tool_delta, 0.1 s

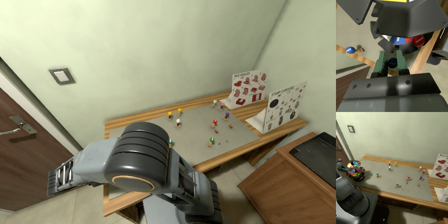R -251 539 226, 39 77 51, 79 1 -62, 24. Base. Camera 674, 0 66 75, 100 0 0

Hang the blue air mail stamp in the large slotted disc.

R500506500498501501476
